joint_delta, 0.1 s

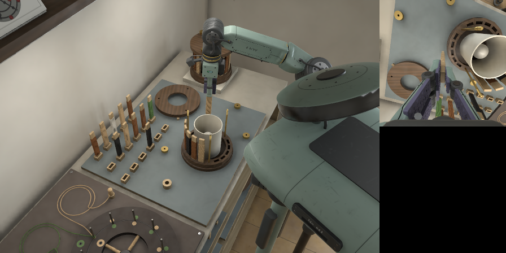R joints 71 118 -61 106 -53 106 3, 605 -48 1082, 1 0 -100, -71 71 0, 7. Torso joints 600. Base. Camera -141 603 1916, 56 -42 -72, -60 -80 0

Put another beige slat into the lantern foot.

R571470547549513528696493 B500500500
